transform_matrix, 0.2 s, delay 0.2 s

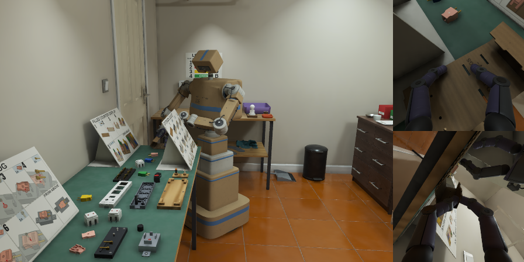R 520 10 51, 67 74 0, -46 42 78, 0, tips 0 -6 145, 0 7 146. L 517 142 20, 68 20 -70, 28 -96 0, 47, tips 0 32 146, 0 -31 147. Base. Camera 1580 1735 587, -61 -75 -24, -78 63 0
right matrix: -0.584 -0.459 0.669 0.520 0.524 0.416 0.743 0.010 -0.620 0.785 -0.002 0.051; gripper: 0.000; thumb: 0.000 -0.006 0.145; index: 0.000 0.007 0.146
left matrix: 0.677 0.279 0.681 0.517 0.195 -0.960 0.199 0.142 0.710 -0.002 -0.704 0.020; gripper: 0.047; thumb: 0.000 0.032 0.146; index: 0.000 -0.031 0.147
base: 0.000 0.000 0.000

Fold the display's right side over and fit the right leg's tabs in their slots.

right matrix: -0.404 -0.621 0.671 0.515 0.372 0.559 0.741 0.014 -0.836 0.549 0.005 0.044; thumb: 0.000 0.016 0.131; index: 0.000 -0.027 0.122
left matrix: 0.681 0.281 0.676 0.516 0.194 -0.960 0.203 0.144 0.706 -0.007 -0.708 0.016; gripper: 0.051; thumb: 0.000 0.032 0.147; index: 0.000 -0.034 0.147
